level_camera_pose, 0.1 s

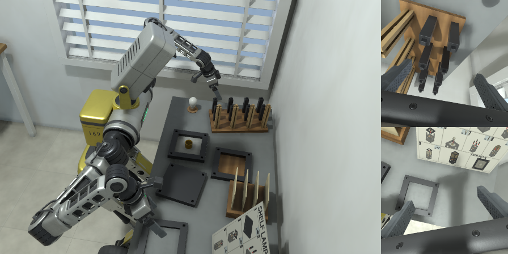R -60 912 517, 50 87 -7, 31 -25 -92, 110. L 189 1065 1345, 43 90 4, -9 -1 100, 110. Base. Camera 1245, 3 70 71, 100 -5 0
R485728379550587493531475408110 L547766586543590504491499600110 B500500500

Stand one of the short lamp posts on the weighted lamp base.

L548771588548588503493500600110
